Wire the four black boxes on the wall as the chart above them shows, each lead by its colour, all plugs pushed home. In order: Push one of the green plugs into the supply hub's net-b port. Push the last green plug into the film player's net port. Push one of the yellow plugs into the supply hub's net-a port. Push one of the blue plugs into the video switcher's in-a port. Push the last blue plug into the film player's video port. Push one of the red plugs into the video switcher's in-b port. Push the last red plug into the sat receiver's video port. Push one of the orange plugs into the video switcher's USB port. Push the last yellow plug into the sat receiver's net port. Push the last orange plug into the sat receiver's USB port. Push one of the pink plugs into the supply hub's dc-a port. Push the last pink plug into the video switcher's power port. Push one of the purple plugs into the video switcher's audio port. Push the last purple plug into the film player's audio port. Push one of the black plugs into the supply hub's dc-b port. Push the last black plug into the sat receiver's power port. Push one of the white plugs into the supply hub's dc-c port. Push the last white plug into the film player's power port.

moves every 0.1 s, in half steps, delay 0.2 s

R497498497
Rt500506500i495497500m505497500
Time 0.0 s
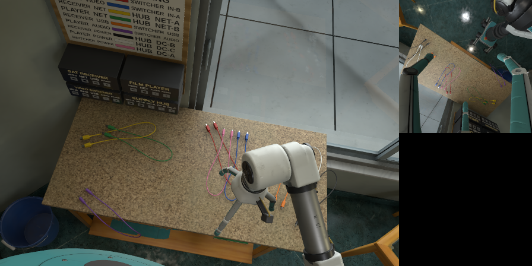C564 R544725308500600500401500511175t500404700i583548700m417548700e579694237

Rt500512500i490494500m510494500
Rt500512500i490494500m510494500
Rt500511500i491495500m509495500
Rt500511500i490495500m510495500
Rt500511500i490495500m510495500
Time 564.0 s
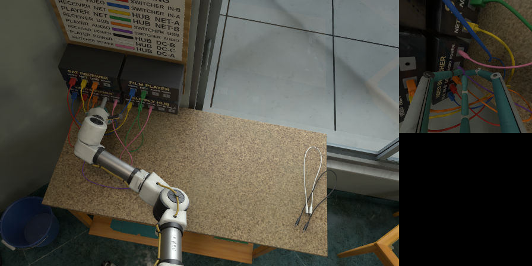C564 R425808428491569571466565432007t500485699i507502699m493502699e498767315

R496504496538512494500
R495506493543512491500
R494504495545514492500
R494506495543512491500
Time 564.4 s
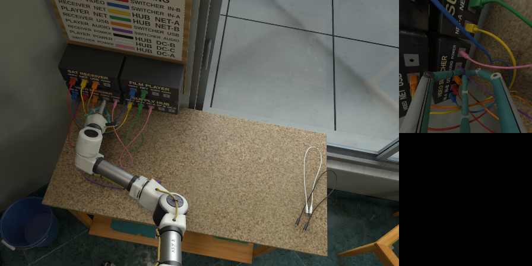C564 R425808428497556583464577447007t500485699i507503699m493502699e498771312

R496504499541512491500
R497504503534510493500
R499502507524506495500
R502498510514502497500
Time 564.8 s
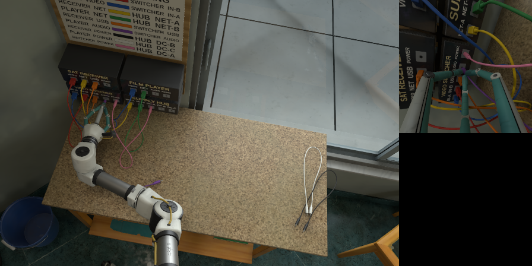C564 R425807428506534594465589470006t500485699i506502699m494502699e495777308

R503496514507502498500
R506496517
R504496517
R505496521
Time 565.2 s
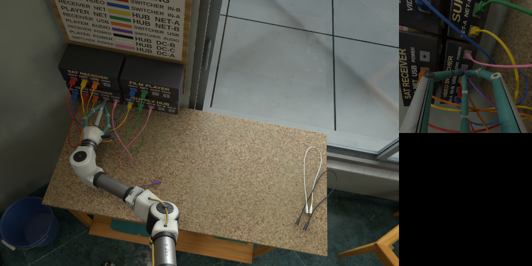C564 R425807429508527596466591477006t500485699i507503698m494501699e492778307

R508496524m510498497
R508496524
R510496525
R500502500
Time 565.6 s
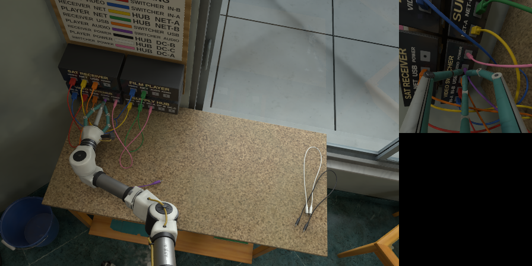C564 R425807429508527596466591477007t500485699i507504698m494502698e491778307

hold
hold
Ri489497497m510499497
hold
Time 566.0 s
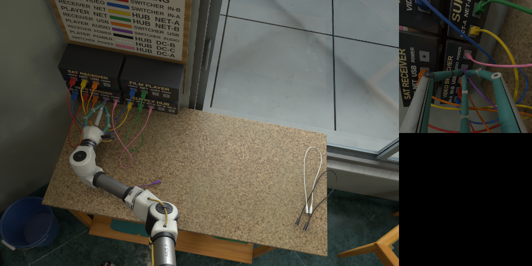C564 R425807429508527596466591477006t500485699i507503698m494501698e491778307

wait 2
R502496504
R503496506
R505496507
R505496510
R506494511
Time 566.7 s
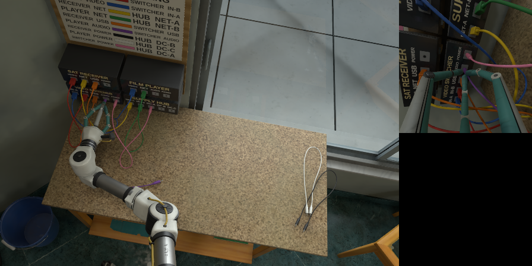C564 R425807429508527596466591478006t500485699i507503698m494501698e492779307

R508494515
R509494517
R509496517503500500500
R508496515
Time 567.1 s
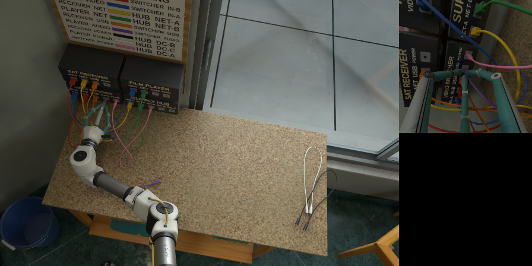C564 R425807429508527596466591478006t500485699i507504698m494502698e492778307

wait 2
Ri489495497
R508498515501502499500
hold
R508500515501504499500
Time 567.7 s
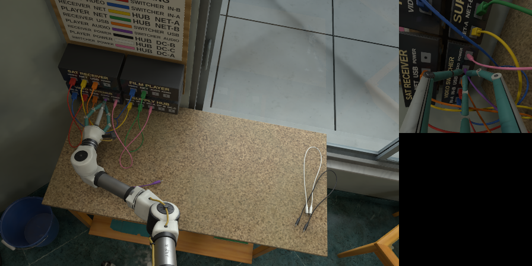C564 R426806429507526596466591478007t500485699i506504698m494502698e493778307

R508500515
hold
hold
hold
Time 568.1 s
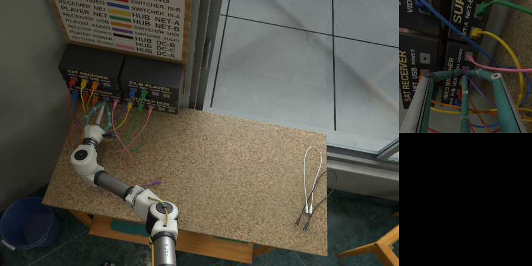C564 R426807430509526596466591478006t500485699i506504699m494502698e492778307

hold
R505498507i508504501m492506502
R504498504i509505501m491508502
R503498500i510505501m490508502
R500498492i503502501m490507503
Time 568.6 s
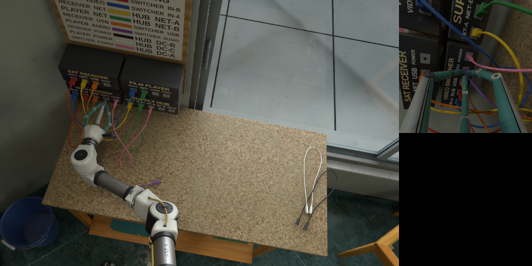C564 R426806430509526596466592479009t500485699i508505699m493503698e492778307

R496492478i499499500m499501500
R496486466m502498500
R495478452m504497499
R494470438
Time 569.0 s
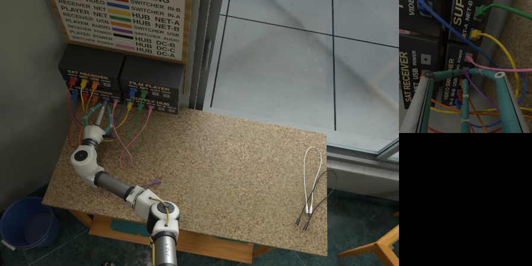C564 R427806429509526596466592479020t500485699i514508700m484510700e493779307

R492460423i499500500
R493454413
R490450410
R490454416e519512488
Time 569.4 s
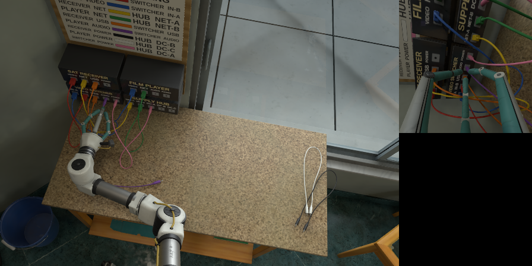C564 R426801418509526596466592479017t500485699i513508700m487507699e498781305

R491462430e512508492
R493472448
R497484470
hold
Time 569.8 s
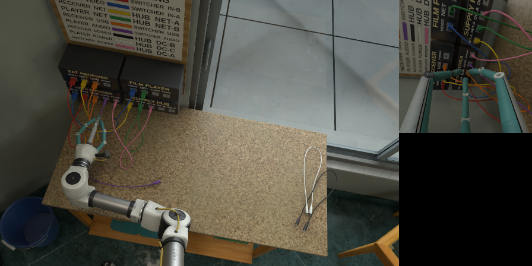C564 R425794404509526596466592479017t500485699i513508700m487507699e502784302

hold
R496498499
hold
hold
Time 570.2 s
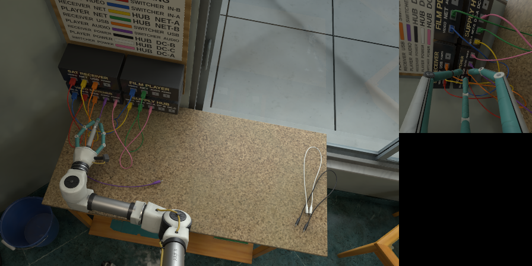C564 R425792401509526596466592479017t500485699i513508700m487507699e502785302

hold
hold
B497504500
B489514500
B480527500
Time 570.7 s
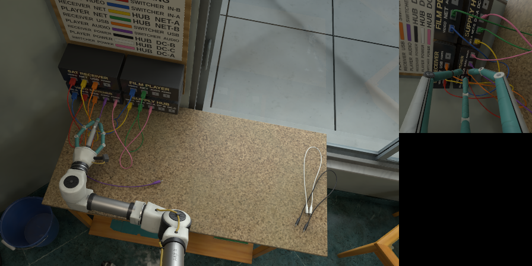C564 R425792401509526596466592479017t500485699i513508700m487507699e502785302

B473537500
B469543500
B468542500
B472536500
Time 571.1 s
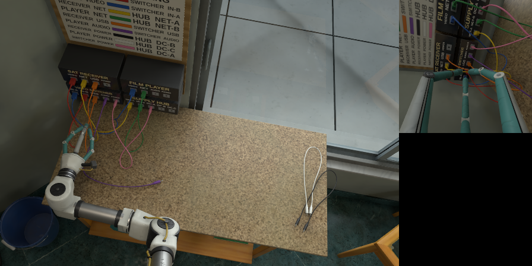C564 R412792394509526596466592479017t500485699i513508700m487507699e490785296

B480525500
B490512500
hold
hold
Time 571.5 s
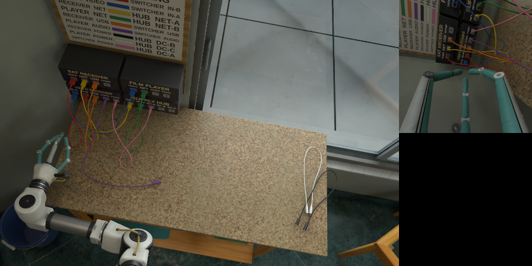C564 R394792385510525596467592479017t500485699i513508700m487507699e474785286

hold
hold
hold
hold
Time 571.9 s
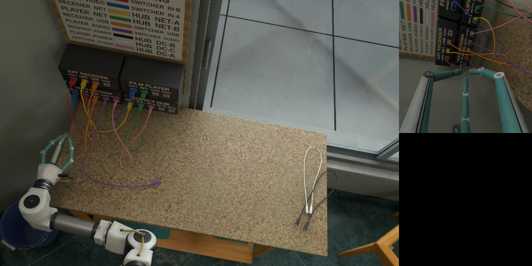C564 R398792385509526596466592479017t500485699i513508700m487507699e475785285

hold
hold
hold
hold
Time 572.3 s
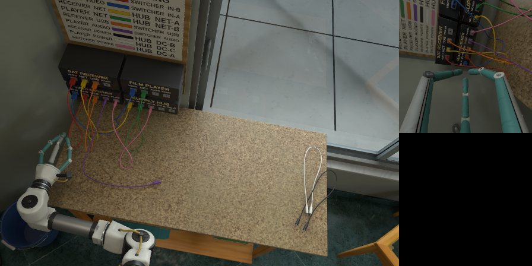C564 R396792385509526596466592479017t500485699i513508700m487507699e473785285

R509498487497504500500
R523500472494510500500
R542502451487520502500
R556504435483526501500
R569504425480532501500
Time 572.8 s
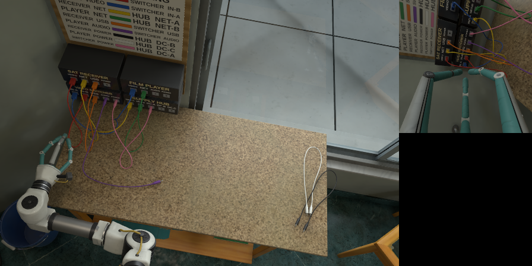C564 R398792383511527596465591478017t500485699i513508700m487507699e474785284

R575504417479534502500
R580504416477536501500
R581506417477538501500e479542454
R581514425477538501500e463556434
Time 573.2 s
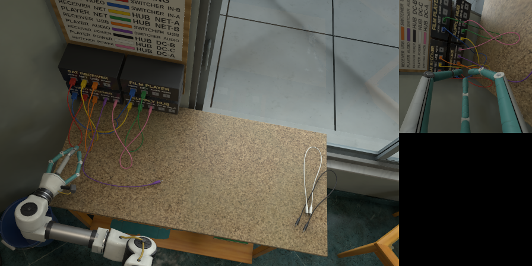C564 R411794371526538589460588474017t500485699i513508700m487507699e475790280

R582524434477538501500e449564416
R583540451477536501500e445560412
R585556469479536500500e445550415
R587570485480534501500e442542421
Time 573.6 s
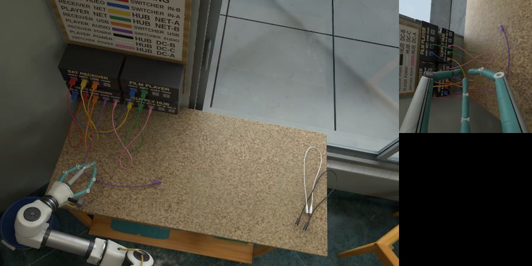C564 R427797357543550575453584472017t500485699i513508700m487507699e470799269

R586574492482534499500e440532429
R587578493482534499500e436522439
R588580496482532499500e437512453
R586582495480532501500e459504474
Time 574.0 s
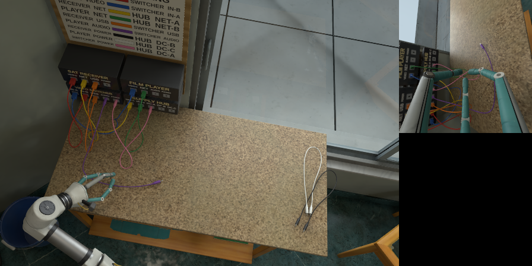C564 R444809352556559558446579471017t500485699i513508700m487507699e460807255

R580580495482530499500e486500495
R568576497486524501500e503498506
R552572499489518501500
R531558499494512500500
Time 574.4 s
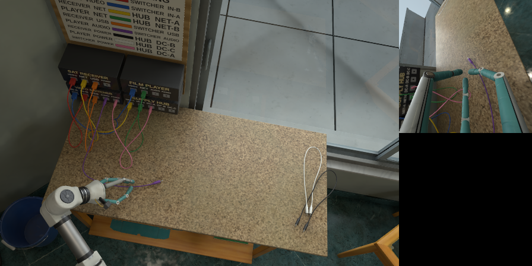C564 R460824351566565538441576473017t500485699i513508700m487507699e452808249

R515542498497506500500
R504522498
R500508497
hold
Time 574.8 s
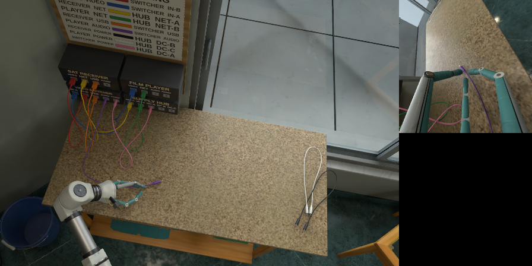C564 R467836350569567529438574475017t500485699i513508700m487507699e453808250

hold
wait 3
R503502503
R509506511500502500500
R518514519
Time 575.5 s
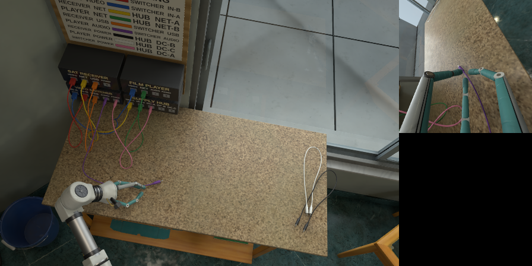C564 R468837350568567529438574474017t500485699i513508700m487507699e454808249

R524518527500502500500
R528524531500502500500
R530526533
R530528533500502500500
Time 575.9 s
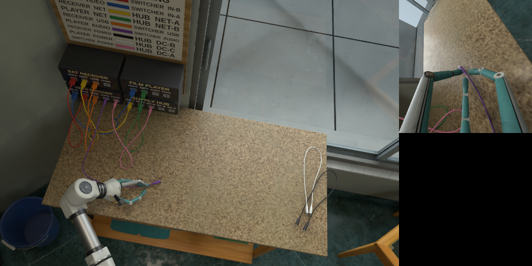C564 R471840354569567527438574475017t500485699i513508700m487507699e455807251

R527526530
R521524522501502499500
R515522513
R509522505
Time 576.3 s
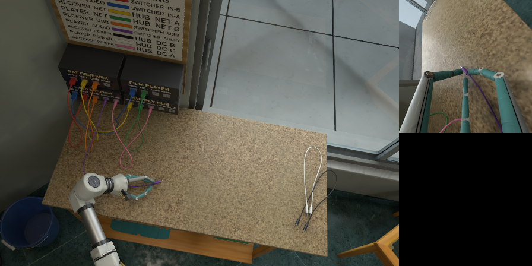C564 R476845359569567526437574476017t500485699i513508700m487507699e457806256

R506520503
R503516500
R500510500
R499504499
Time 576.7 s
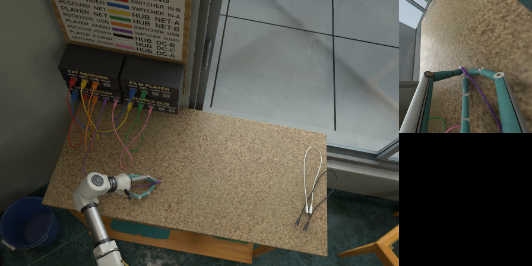C564 R478849361570567526438575476017t500485699i513508700m487507699e458805257

hold
Rm499502501
Ri500503500
hold
Rt500502500i486494497m513494497
Ri482492495m517492495
hold
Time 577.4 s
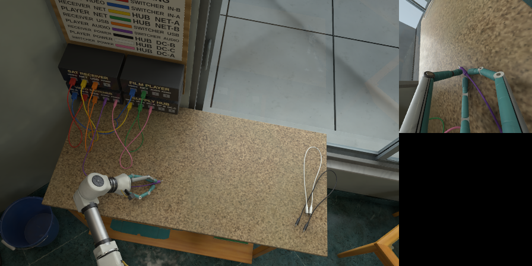C564 R478850361570567527438575476015t500485699i513506699m488506699e458805257

Ri488498496m513497496
Ri488500497m512500497
hold
hold
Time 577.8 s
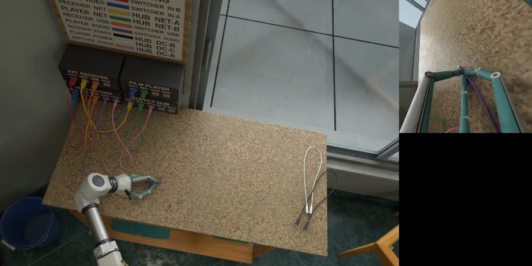C564 R479851361570567526438575476006t500486700i507501698m492501698e458805257

Ri488498496m513498496
Rm513497496
R499498499
hold
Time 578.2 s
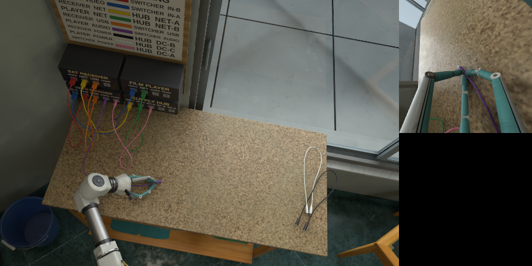C564 R479850361570567526438575476006t500487700i507502699m492502699e458805257

hold
R499494499
R497488497
R494474497
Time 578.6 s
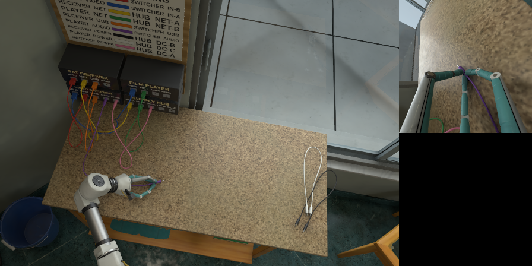C564 R479851361570567526438575476006t500487700i507502699m493502699e458805257

R490464496
R487452496
R487448494
R487452494
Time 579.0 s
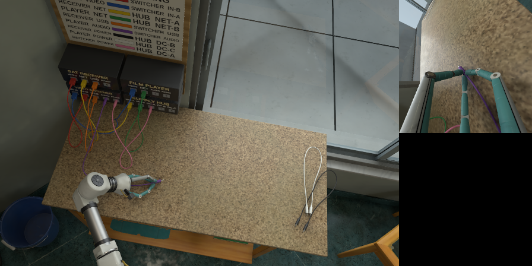C564 R478847361570567526438575476006t500487700i507502699m493502699e458805257

R488462495
hold
R496488499
hold
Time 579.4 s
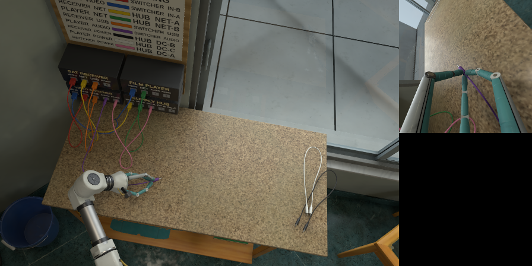C564 R476840360570567527438574476006t500487700i507502699m493502699e457805258

hold
hold
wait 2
R499484501503494503500
R499468507506488505500
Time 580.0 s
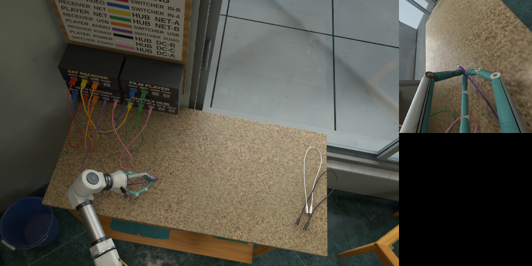C564 R476838360570567526438575476006t500487700i507502699m493502699e456805258

R501446514508480510500
R501428520510474512500
R504414525515468513500
R503408527518466516500
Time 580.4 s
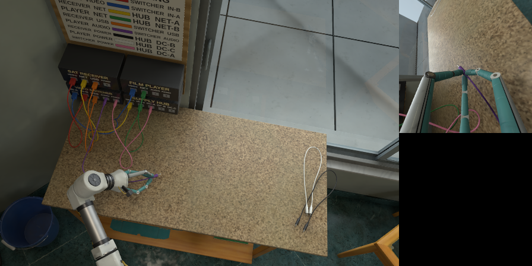C564 R476833362564569534437573473006t500487700i507502699m493502699e458806256

R504406528518464516500
R503404530518464516500
R504406531518462516500
R504410531518462516500
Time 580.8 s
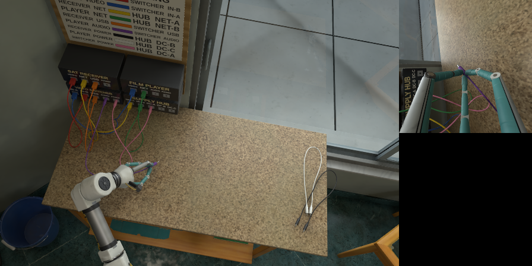C564 R475817369548570553436569467006t500487700i507502699m493502699e465807254

R504418531516462518500
R506426532516464518500e539494508
R506436532516464518500e538494505
R506442532519464517500e543494504
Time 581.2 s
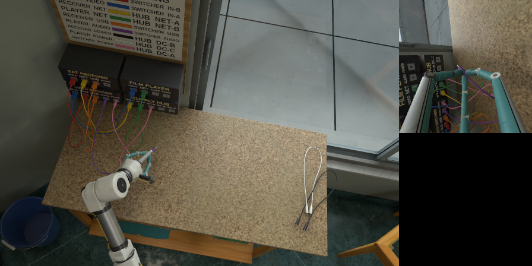C564 R475802376527568568437566459006t500487700i507502699m493502699e473806255

R504444531519462517500e550492505
R506444532518462516500e551488509
R504444534516462518500
R505446537516464518500
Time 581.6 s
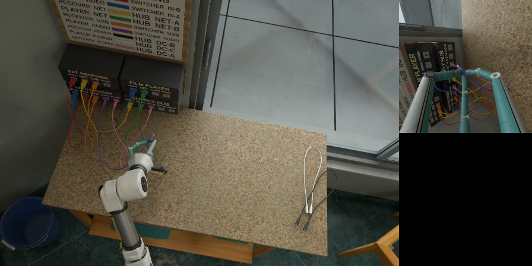C564 R475792383503562578440564452006t500487700i507502699m493502699e480805257

R506454541515470516500
R508462548513476512500
R510474560509484508500e524470538
R510484569504490504500e514468547
